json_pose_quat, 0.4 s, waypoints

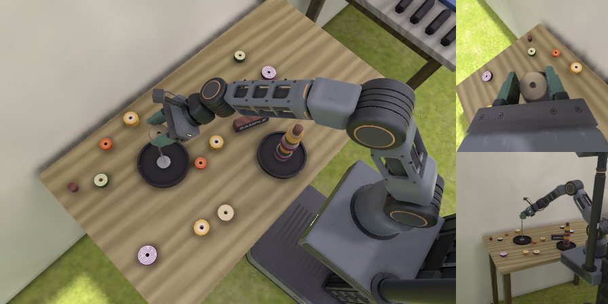R 637 250 232, 49 66 -57, 80 -59 0, 48. Base. Camera 332 453 1000, 17 -33 -93, -78 -62 8
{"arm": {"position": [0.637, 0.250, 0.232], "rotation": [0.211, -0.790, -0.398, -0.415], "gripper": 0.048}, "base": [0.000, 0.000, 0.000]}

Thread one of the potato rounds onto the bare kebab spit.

{"arm": {"position": [0.642, 0.257, 0.137], "rotation": [0.211, -0.790, -0.398, -0.416], "gripper": 0.034}}
